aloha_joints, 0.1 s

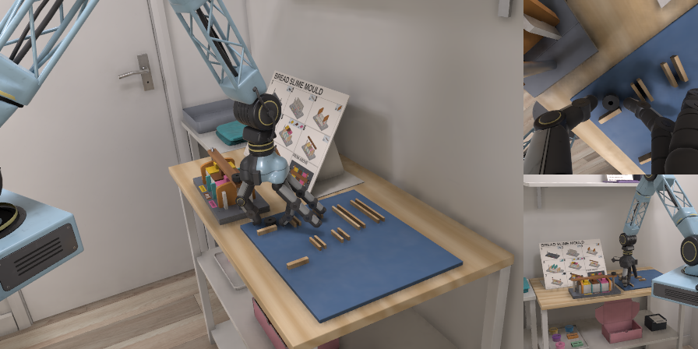R joints 24 40 4 115 -6 25 54, 608 -210 34, 0 0 -100, 34 -94 0, 44, tips 0 -35 176, 30 123 158, 0 32 178, -30 122 159. Torso joints 496. Camera -215 -858 633, 71 57 -42, 58 -81 -11
[0.423, 0.698, 0.069, 2.012, -0.101, 0.432, 0.939, 0.29, 0.000, -0.035, 0.176, 0.030, 0.123, 0.158, 0.000, 0.032, 0.178, -0.030, 0.122, 0.159, 0.496]

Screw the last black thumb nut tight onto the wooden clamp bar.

[0.423, 0.700, 0.068, 2.013, -0.101, 0.428, 0.940, 0.25, 0.000, -0.031, 0.176, 0.030, 0.125, 0.157, 0.000, 0.028, 0.178, -0.030, 0.125, 0.156, 0.496]
